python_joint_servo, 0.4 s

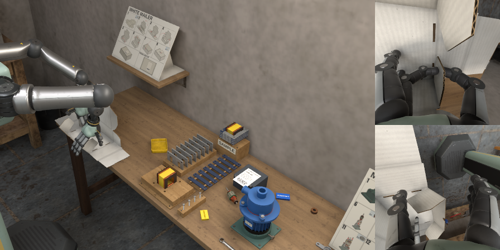R joints 92 40 -120 109 -59 7 -22, 404 -173 877, -22 15 -96, -97 1 22, 126, tips 0 -76 145, 23 74 147, 0 73 147, -23 74 147. L joints 82 9 -114 76 -74 -7 66, 527 93 831, 1 20 -98, 5 98 20, 0, tips 0 13 129, 23 -79 144, 0 -4 130, -23 -79 144. Torso joints 809. Base. Camera -365 -1658 2160, 57 58 -58, 72 -69 2
right.servo_j([1.600, 0.700, -2.102, 1.911, -1.023, 0.120, -0.379])
right.gripper.move(0.126)
right.move_thumb(0.000, -0.076, 0.145)
right.move_index(0.023, 0.074, 0.147)
right.move_middle(0.000, 0.073, 0.147)
right.move_ring(-0.023, 0.074, 0.147)
left.servo_j([1.427, 0.151, -1.982, 1.321, -1.299, -0.115, 1.155])
left.gripper.move(0.000)
left.move_thumb(0.000, 0.013, 0.129)
left.move_index(0.023, -0.079, 0.144)
left.move_middle(0.000, -0.004, 0.130)
left.move_ring(-0.023, -0.079, 0.144)
torso.move(0.809)
base.move(0.000, 0.000, 0.000)

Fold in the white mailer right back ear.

right.servo_j([1.556, 0.910, -2.105, 1.753, -0.843, 0.249, -0.734])
right.move_index(0.023, 0.073, 0.147)
left.servo_j([1.415, 0.118, -1.999, 1.276, -1.313, -0.113, 1.156])
left.move_thumb(0.000, 0.005, 0.125)
left.move_index(0.023, -0.079, 0.145)
left.move_middle(0.000, 0.009, 0.122)
left.move_ring(-0.023, -0.077, 0.145)
